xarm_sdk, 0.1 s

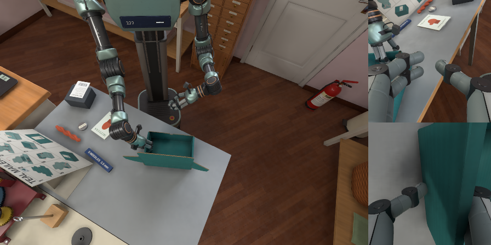R 614 -61 26, 8 36 -93, 20 91 37, 5, tips 0 -11 143, 12 12 146, -12 11 146. L 432 89 165, 9 -89 -44, -94 7 -34, 15, tips 0 17 145, 12 -15 146, -12 -16 146. Base. Camera 904 44 914, -43 11 -90, 13 99 7
right.set_servo_cartesian([613.9, -61.3, 25.6, 158.3, 0.1, 167.5])
right.set_gripper_position(33)
right.move_thumb(0.0, -10.5, 142.6)
right.move_index(11.5, 11.5, 145.6)
right.move_middle(-11.5, 11.4, 145.9)
left.set_servo_cartesian([431.7, 89.3, 164.5, -142.7, -56.3, -126.5])
left.set_gripper_position(100)
left.move_thumb(0.0, 16.5, 145.2)
left.move_index(11.5, -15.3, 146.2)
left.move_middle(-11.5, -15.6, 146.3)
base.move(0.0, 0.0, 0.0)

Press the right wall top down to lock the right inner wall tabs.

right.set_servo_cartesian([613.6, -61.1, 25.3, 158.1, 0.1, 167.6])
right.set_gripper_position(0)
right.move_thumb(0.0, -1.1, 138.5)
right.move_index(11.5, 3.1, 142.2)
right.move_middle(-11.5, 2.5, 142.5)
left.set_servo_cartesian([469.0, 73.5, 159.5, -142.8, -56.4, -128.9])
left.move_index(11.5, -15.4, 146.1)
left.move_middle(-11.5, -15.1, 146.0)
base.move(-0.1, -0.1, 0.0)
